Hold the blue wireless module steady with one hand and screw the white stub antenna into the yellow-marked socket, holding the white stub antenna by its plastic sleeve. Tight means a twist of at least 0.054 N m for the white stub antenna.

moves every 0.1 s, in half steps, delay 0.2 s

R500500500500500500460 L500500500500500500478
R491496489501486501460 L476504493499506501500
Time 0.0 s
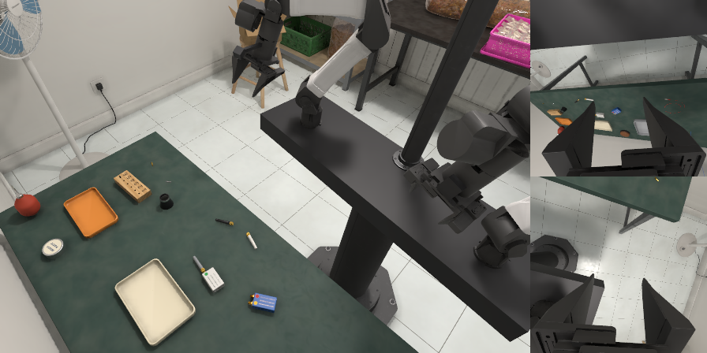C548 R484638465469595498426477563075 L577630348463593505551525418075

R478492473504462507468 L439510482497516506500
R468494452507434510500 L396526469494526506500
R462496430510404513500 L354544455492536509500
R459494416513384518500 L328556444487544513500
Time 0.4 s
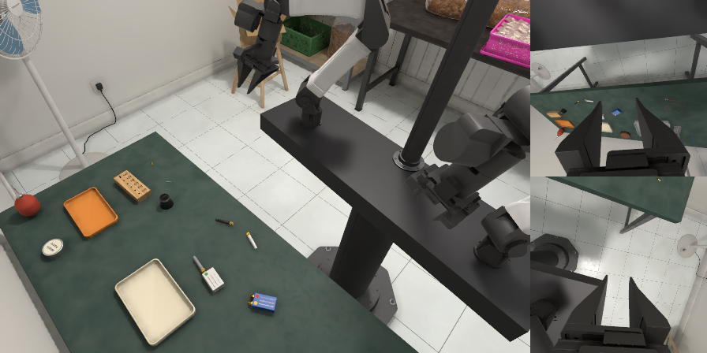C548 R484639464470595497423478560034 L576632347465593506550524417053

R463496406514372522500 L322564439485550519500
R470496404516366524500 L325566436483554523500
R477494403515364525500 L328566433483554526500
R480494406515362528500 L325566433483556529500
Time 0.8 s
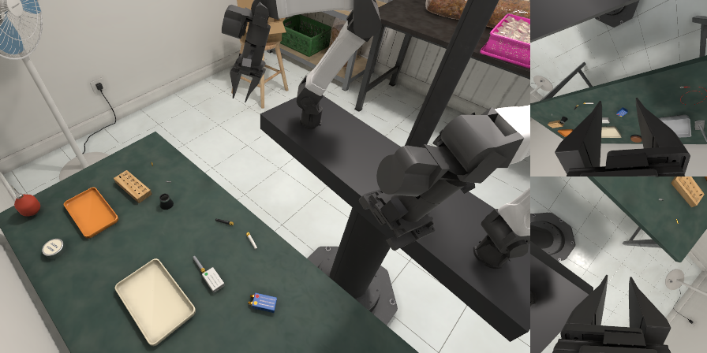C548 R481641453473595488405475518034 L557641340468595507537519409053

R482496407512362531500 L322566436482556530500
R482500407510362532500 L321568437483556531500
R483506405509362531500 L324568437482558533500
R483508405508364532500 L328570439481558534500
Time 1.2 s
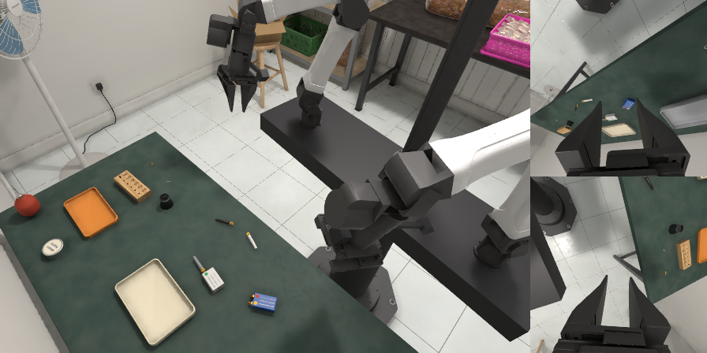C548 R480643440476595478413469461034 L536652331463593508515514402053

R483510403505364535500 L332576437478560537500
R483512403503364537500 L348572444479556536500
R483514403502364538500 L369562454483550531500
R483516400499364538500 L400542465486538526500
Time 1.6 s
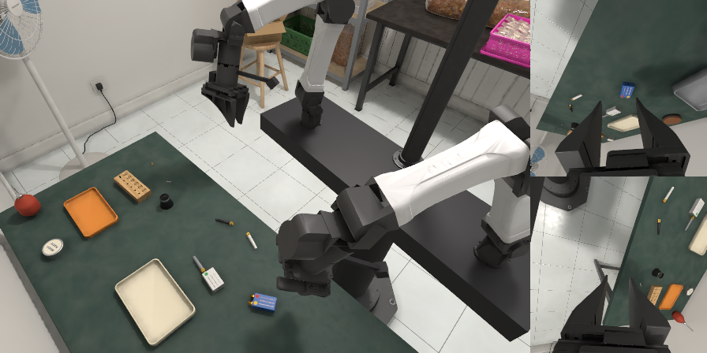C548 R480646427483594470453466419034 L514663323455589510491506401053

R484522396498364540500
R486526391496364541500 L459504488495516514500
R490530387494364541500 L484498496497508506500
R491532383492366543500 L494500500499504501500
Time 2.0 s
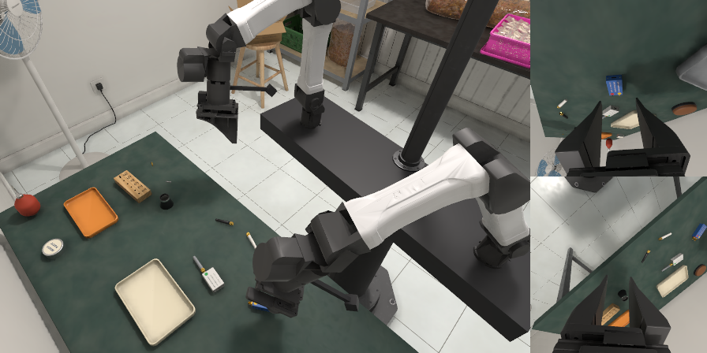C548 R480649414491593464511465407034 L503670319449585512475499403053

R493534378491366541500 L499500501500502500500
R495538373489366543500
R500542368488366544500
R504546364485366544500
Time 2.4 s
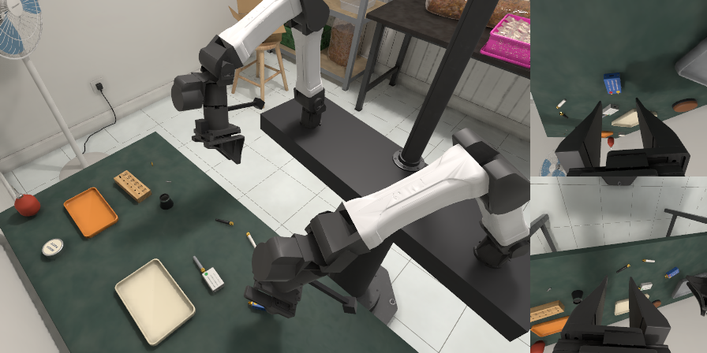C548 R481654399499592460565470430034 L502670319448585512473497404053

R508548360485368544500
R508548354484368545500
R508550349484368545500
R504546364485380544500
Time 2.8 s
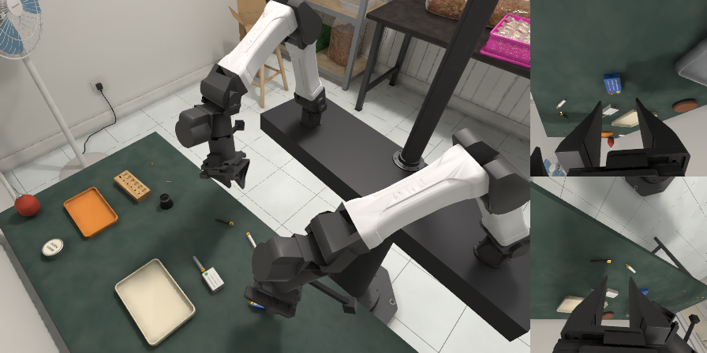C548 R483661383508591459596482478034 L502670319448585512473497404053

R497540388491400541500
R490530427493426533500
R485518458
R486510480
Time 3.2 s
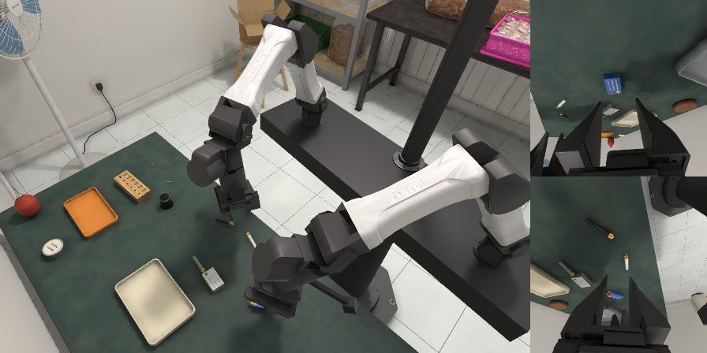C548 R486668365513591460596499529034 L502670319448585512473497404053

R494506497500488508500
R497506503500494503500
R500506503
hold
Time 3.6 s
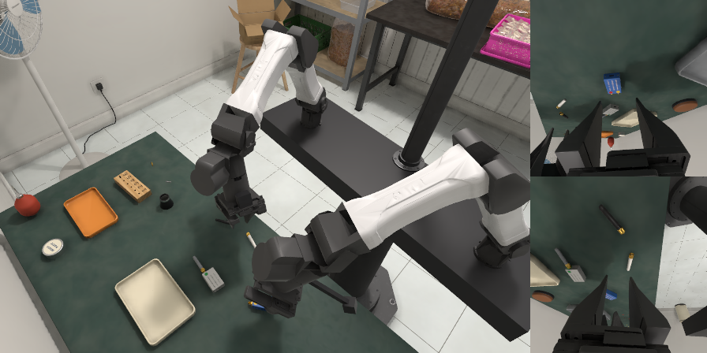C548 R486669363513591461591505542034 L502670319448585512473497404053

hold
R511528489497500497500 L493532502500498500500
R522548477494500492500 L490560504499494499500
R529564473493500490500 L489582509
R539578474493500487500 L492600511500494494500
R546584478 L502606516
R549582484497498486500 L505594518501498490500
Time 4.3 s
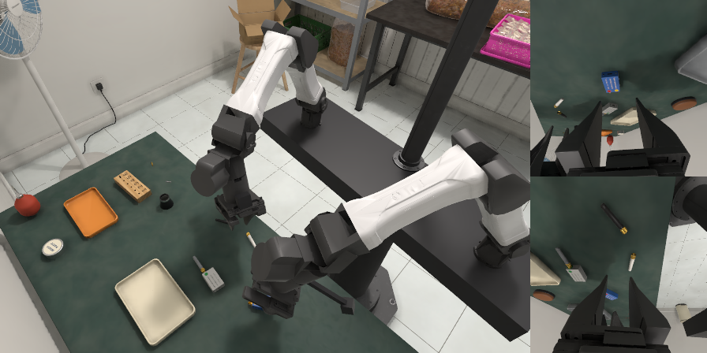C548 R486670361513590459591506541034 L500671319447584511474496404053

R544572487 L503570517
R539562488497500489500 L500552514
R535552492498500490500 L502540510
R532546495 L503534508
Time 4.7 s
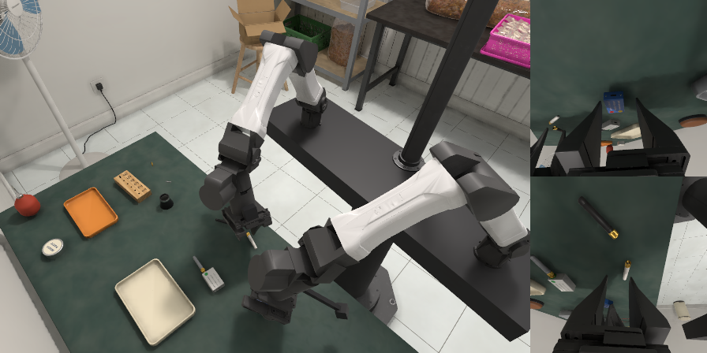C548 R490680360517589458591503542034 L501682321450586512474498403053

R528538497 L503522506500500497500
R523530500 L501512504500502497500
R514518500501498496500 L501510504
R509508503501498499500
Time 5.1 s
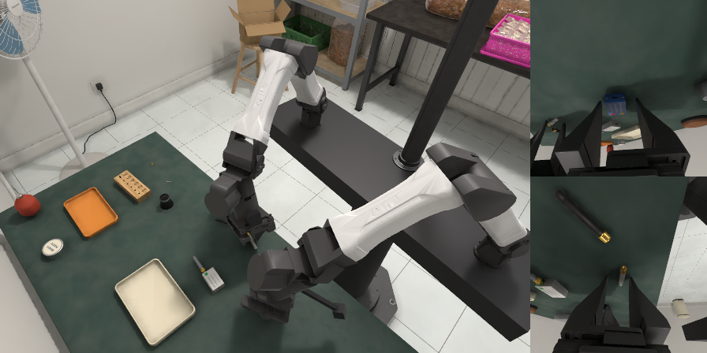C548 R493683359518589457591502542034 L500683321448585512474498403053

R506506503 L501510504500502497500
hold
hold
R507508501501498499466 L501510504500502497465
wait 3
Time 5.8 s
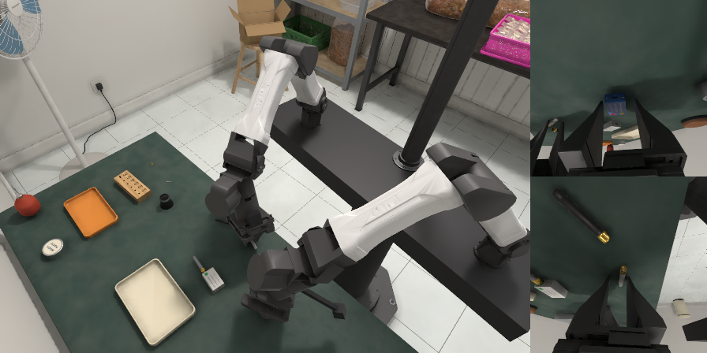C548 R493683359518588457591502542015 L500683321448585512474498403037

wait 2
R508482497499500496500 L506488503503498500500
R514438488493506493500 L509448503510494501500
R517400474483518483500 L523406503520480511500
R519370457467536474500 L542366502534464522500
R520346430450552463500 L561330509547448540500
R520340408436564451500 L572312512557434556500
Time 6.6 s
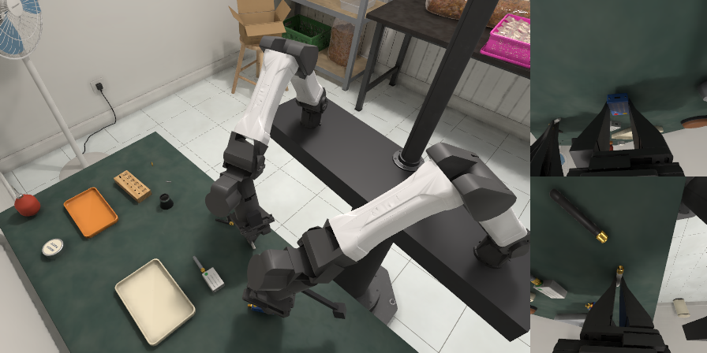C548 R493683359519588457591500541006 L500682321449585512476499403029

R523352399430570440500 L568316533565430568500
R524372409431572427500 L562332568570434574500
R524382418432568420500 L551352608577448572500
R524376423431564416500 L543368634580464567500
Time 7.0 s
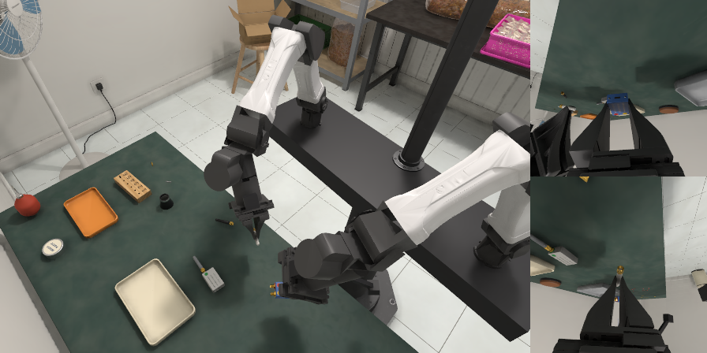C548 R496664351518574436598493520006 L514662321434574512499515401029

R522360423427562415500 L530382644579480560500
R519344421421562415500 L517396637570494551500
R513346426420560413500 L509414606557500539500
R512364436420556411500
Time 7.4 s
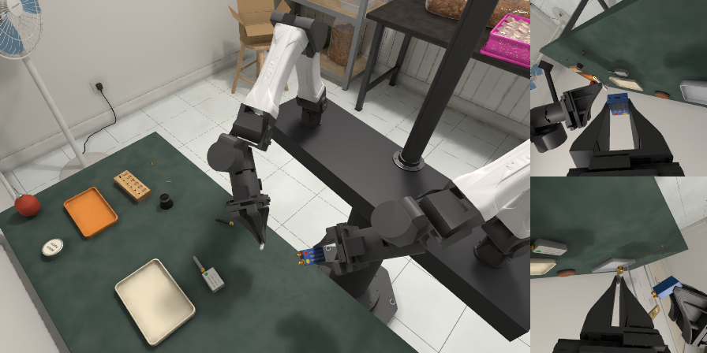C548 R500654342515548414591459493006 L525647339413547515512549413029

R512382450421552406500 L493454533524500518500
R521392467419548405500 L490468510511498511500
R532414484427538412500 L492478503504498507500
R541442504438528426500
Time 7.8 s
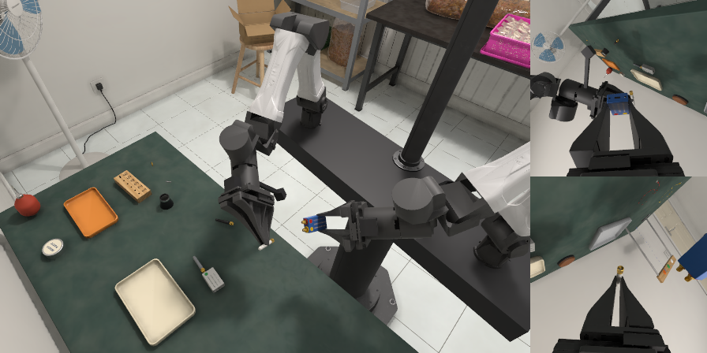C548 R501643335505521402570430488006 L525641347409535521507564423029

R538460515453520446500
hold
R509462508
R499462504483506492500
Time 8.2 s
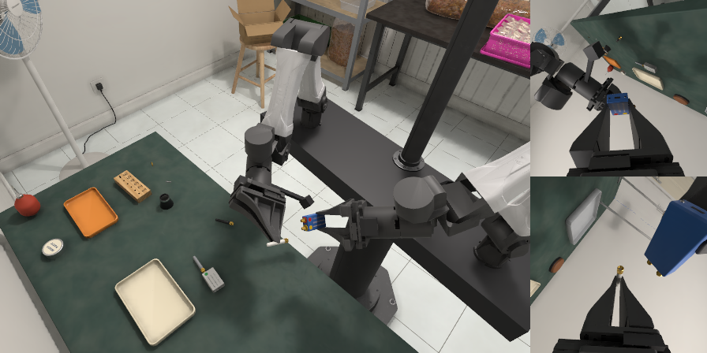C548 R507637334493496400542409500006 L525640347408534521507565424029

R497472503489504497500
hold
hold
R514488503496492501500 L494494494499496501500
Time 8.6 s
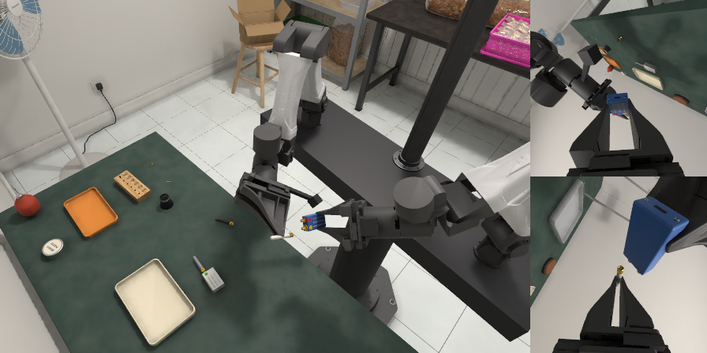C548 R508632335490488401536407508006 L525640347408534521507565424029

R526488505496484504500 L494502489497492500500
R533486507494480506500 L493504485496490499500
R535486507494478506500 L493504485496488499500
R530490504497482503500 L494502486
R523496503499486501500 L494502492497494500500
R513498498500492500500 L497500497
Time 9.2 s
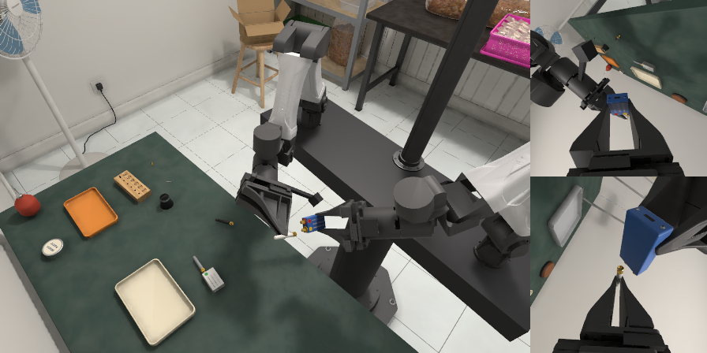C548 R510632335495487401536407510006 L525640346408534518509564424029

R506498497500498500500 L499500504500500500500
R501498496 L499500504500502500500
hold
hold
L500500508501504501500
R500498497 L502498513503506500500
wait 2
L500500508501504501500
L499502504500502500500
hold
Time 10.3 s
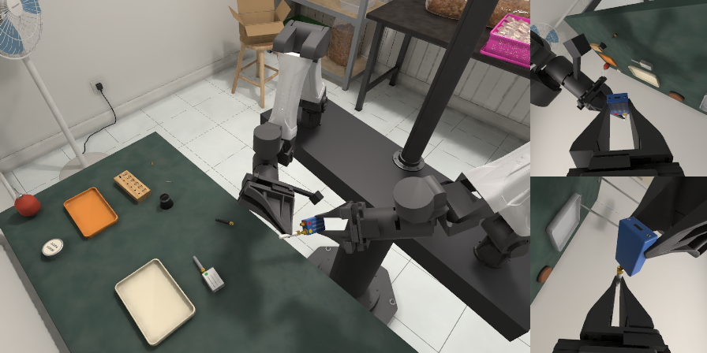C548 R512632335498488401536408511006 L524640346408535517510564424029

hold
R507500498500496500500 L500500508501506501500
R511500500500492500500 L502498513503508500500
R513500498 L500500508503506500500
R511500500 L497500503500502500500
R507500498500496500500 L497502500500500500500
R503500497500500500500
R500498497
hold
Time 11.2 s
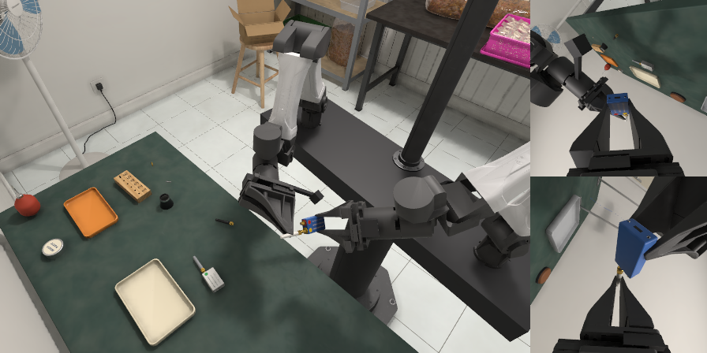C548 R512632335500488401536408511006 L525640346408534518509564424029

hold
R508500500500494500500
R517500503500490500500
R521500504501488501500
R524500504501486501500
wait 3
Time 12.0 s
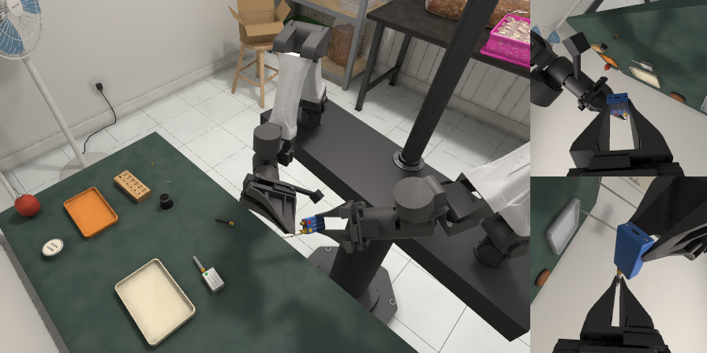C548 R514632336502488401536408512006 L524640346408534518509564424029

R521496498510494507500 L486484492499496507500
R525496494520500514500 L479472485496494513500
R527496493534506522500 L476468482495492514500
R524494493547514532500
R521494493557520539500 L479472488496494513500
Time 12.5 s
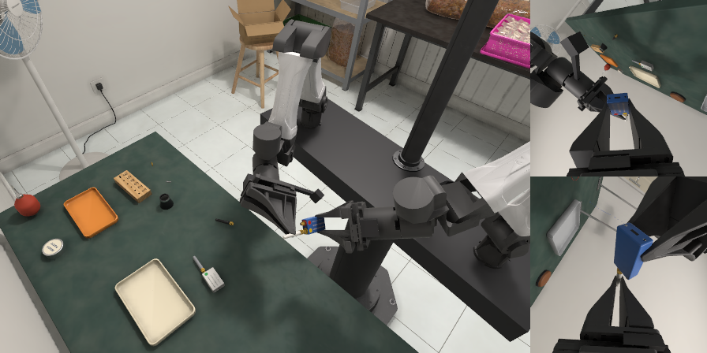C548 R514632336502491400537408509006 L525641346408535517509563423029

R515492493563526542500 L483478492496496510500
R511492494561526540500 L489484495497498506500
R506492497556526537500 L494492500500500503500
R501496501541520526500 L499498504503502500500
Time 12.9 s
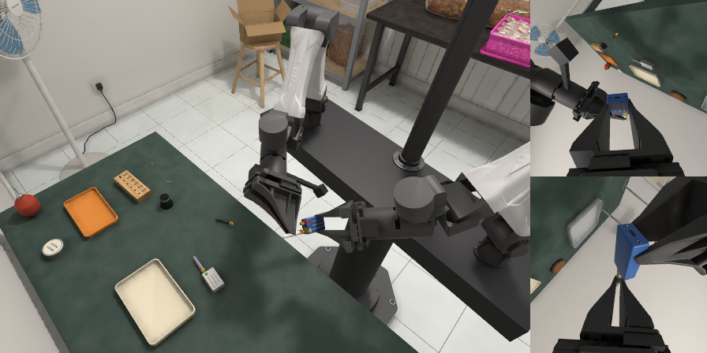C548 R514631335492510401548413488006 L524640345407534516509563423029

R499502504529516517500 L502500507503502497500
R500502506 L502502507
R500500506510506504500
L499498504503502500500
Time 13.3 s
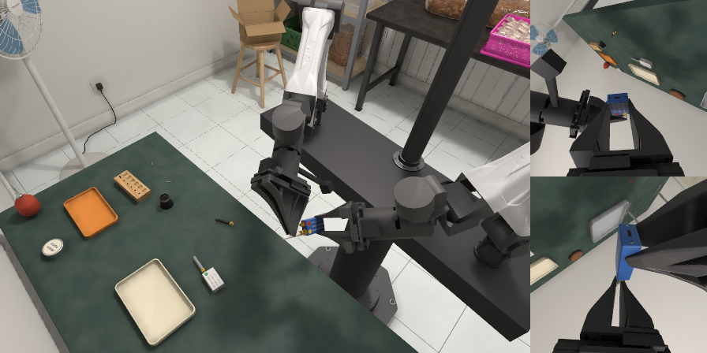C548 R513632334479528407556425464006 L524640345407534516509562422029

hold
hold
R500490503503502503540 L496494504
R500490503503502503540
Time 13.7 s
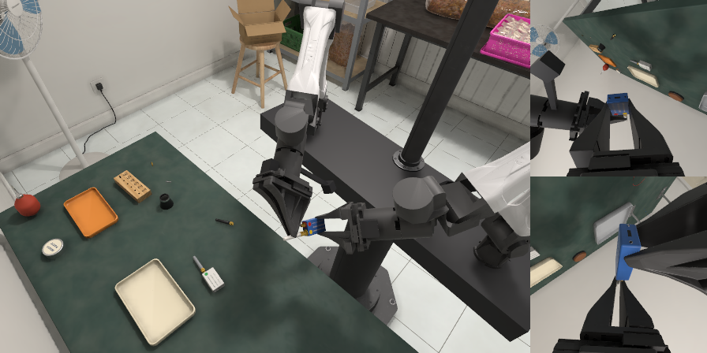C548 R513633334477531408556427461006 L525641345408535517510563423029

R500488503501502504530
R500484500
R500484500500500503500 L497494503501504501500
R499488496501494490500 L496498499493512499500
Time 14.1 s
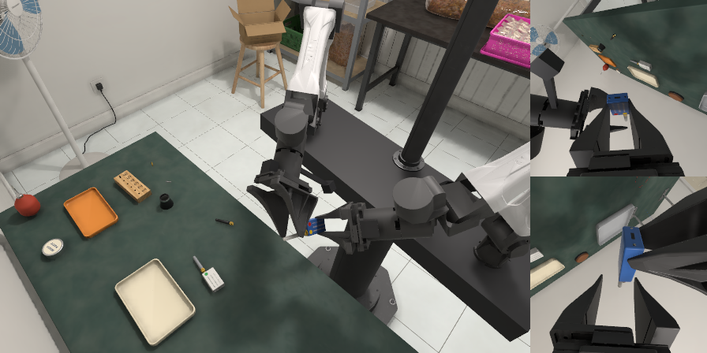C548 R513634335477533408555427460050 L525641345408535517510563423029

R497492494507488476500 L496500493484524496500
R494492497509482462500 L497502489474540495500
R494490500513476452500 L498498482466550495500
R494502509518472447500 L503498480460558498500
R503516517522466446500 L510502484458564501500
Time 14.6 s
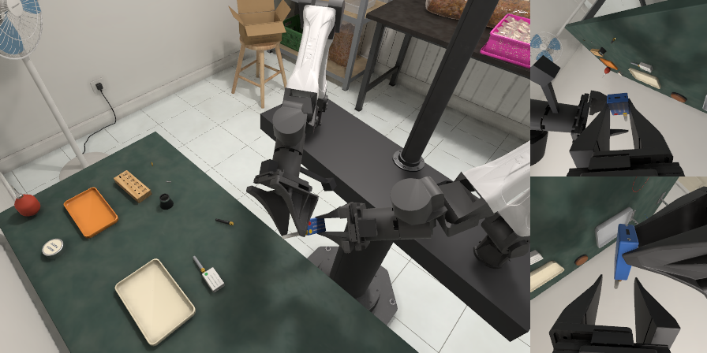C548 R513633334481535408553425461050 L525641345409537520507559420029

R514522522523458453500 L513508490458568503500
R520522528522452460500 L514510488458570506500
R522516529521448464500 L511510489459568510500
R523510531519446471500 L507506487461568515500
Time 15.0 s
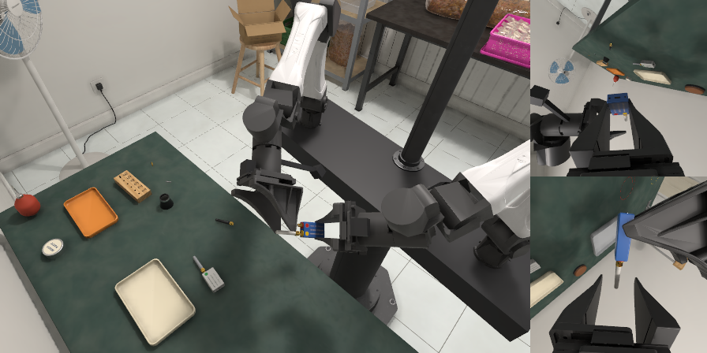C548 R509631335497541409544418462050 L524640341415542532488544411029

R523508531519446477500 L504504490462568522500
R525506532522446480500 L501502490465566527500
R527508535525444483500 L498502490468566530500
R527510538528446485500 L496500490471562533500
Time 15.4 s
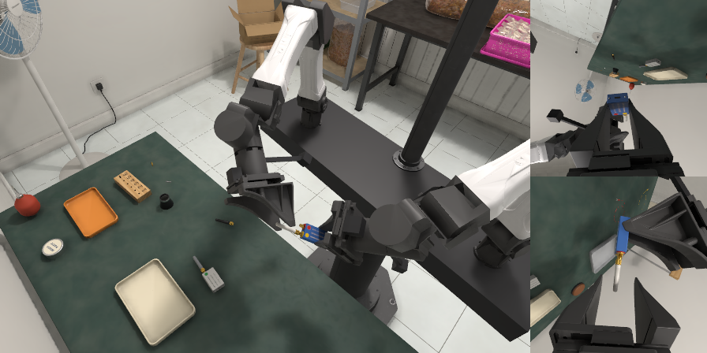C548 R510631337522547414541416464050 L524641337424546547460524412029

R525512541528452488500 L494496492476556533500
R523516542525460488500 L493492496483546529500
R520518539522472488500 L497492500490534521500
hold
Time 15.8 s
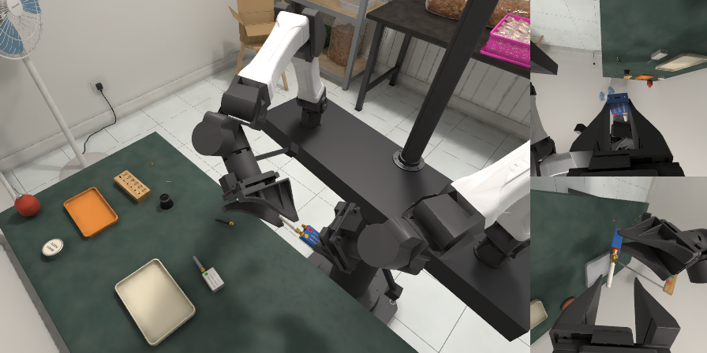C548 R511630338539552424545417467050 L523642335431545557440508420029

R510514524513490493500 L500494503497514509500
R506510514 L503494503
R502506507503498497500 L500494500499504504500
R499504501
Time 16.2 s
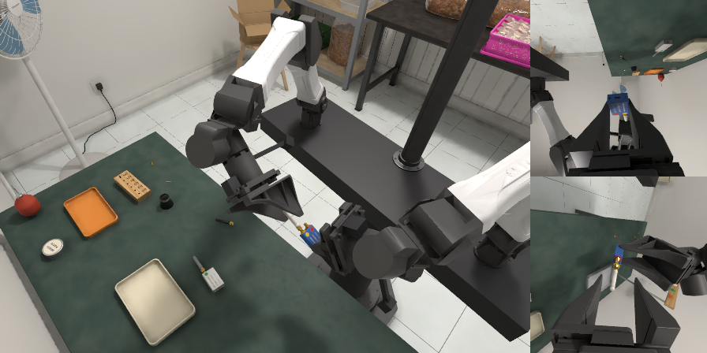C548 R514631342547557433546419464050 L523642335435544562431499428029

hold
hold
R493504496475476523500
R490504493448452547472
R491502494422426566500
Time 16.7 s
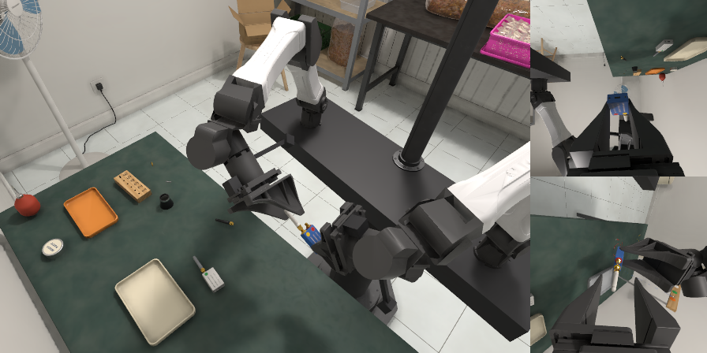C548 R514632343548558434546419463050 L524642335435544562430499429029

R496500496402406578500
R501498499389394585500
R506496500382390587500
R507496501378390588500
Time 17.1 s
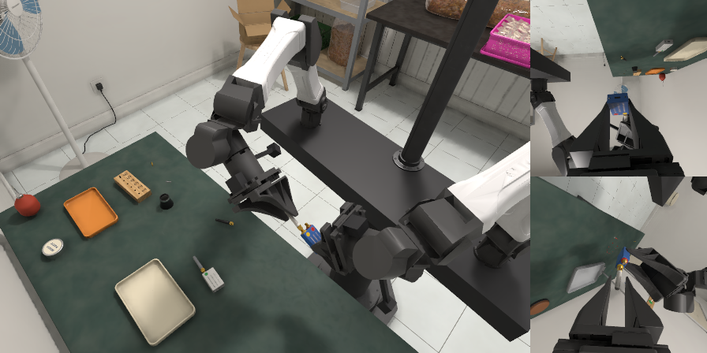C548 R514633343552552433570428498022 L524642335435544562430498429029

R509498503377392589500
R509502506380394592500
R507504504380398595500
R506504506381400599500
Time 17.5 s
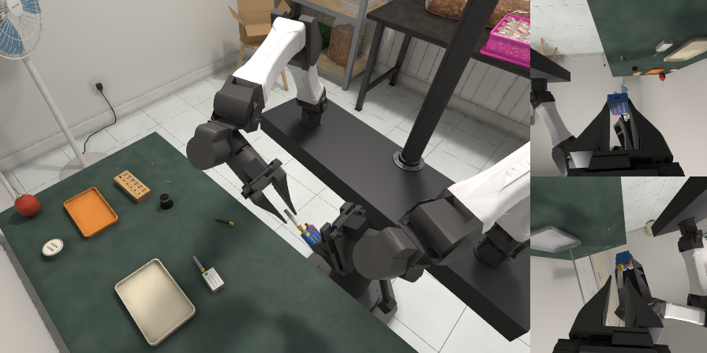C548 R513633342565542436576473559022 L524642335435544562430498429029

R504502504391408595500
R503494497434446553500
R503488491486492503478
R500488489538536458500
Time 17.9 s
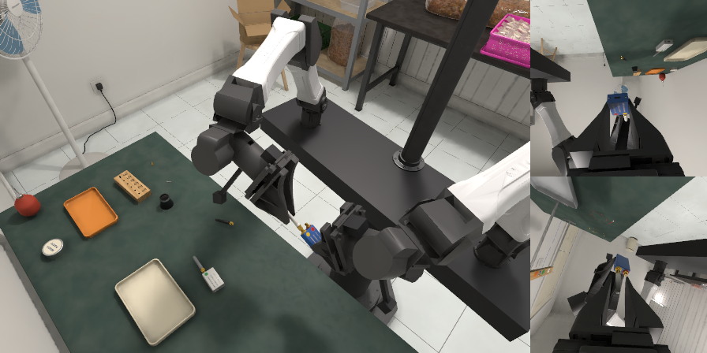C548 R513634343572542445544534583022 L524642335435544562430498429029

R497488486573566428500
R496488485596586412500
R494488483606598405500
R493488485612608402500
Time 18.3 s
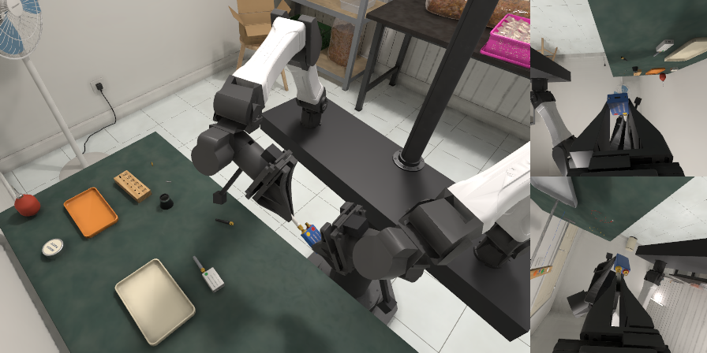C548 R514634343571541443553521582006 L524642335436544563430499429029

R491490486615614402500
R491494489616618404500 L500494503501502501500
R491500492616622406500
R490504493617626408500
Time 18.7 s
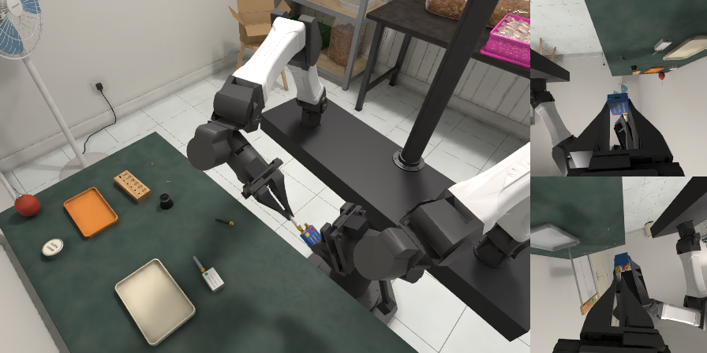C548 R514633343562544436578460548006 L523642335435543562430497429029

R489508495616628409500
R486512495616632409500
R484516496616634409500
R483518497617634408500 L503498503
